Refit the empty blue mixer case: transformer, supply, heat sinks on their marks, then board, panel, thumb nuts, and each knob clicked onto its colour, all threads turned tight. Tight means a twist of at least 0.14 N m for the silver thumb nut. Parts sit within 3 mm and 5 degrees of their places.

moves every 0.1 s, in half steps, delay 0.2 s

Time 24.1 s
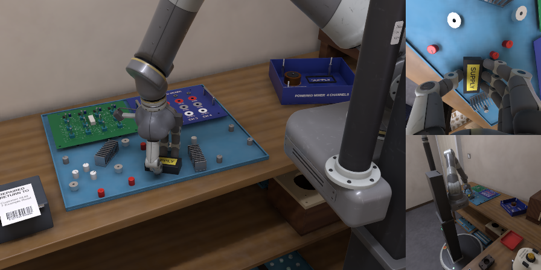C533 R478675498503599515518485597037t500468675i530528678m500528678r470528678e522526452

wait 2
R503474501
R506446505
R520422518
R534410535500498500500
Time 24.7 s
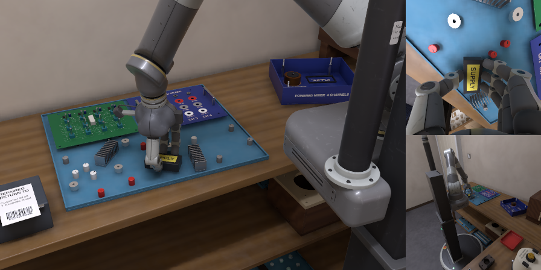C533 R479671499503599515518485597036t500468675i530528677m500527678r470527677e523525452

R557424555
R578448575501496497500
R587474586501494497500
R590492589501496497500
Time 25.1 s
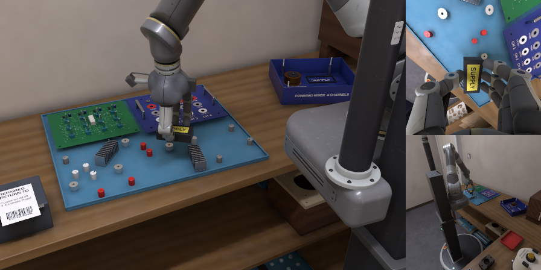C533 R489654508502599515517485597036t500468675i530528677m500527678r470527677e536513454

R591500591502496496500
R591500591502496496500
R591498591501496497500
R592498589501496497500
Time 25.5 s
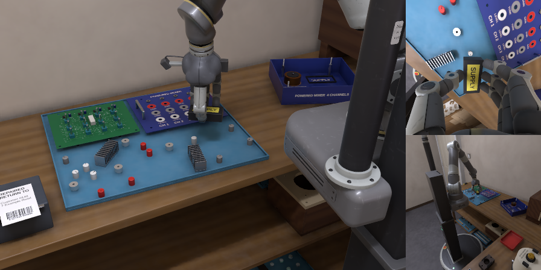C533 R509652528503599516512484598036t500468675i530528677m500527678r470527677e544509465

R592498589503494498500
R591498588503494498500
R591498588502496499500
R591500591502496499500
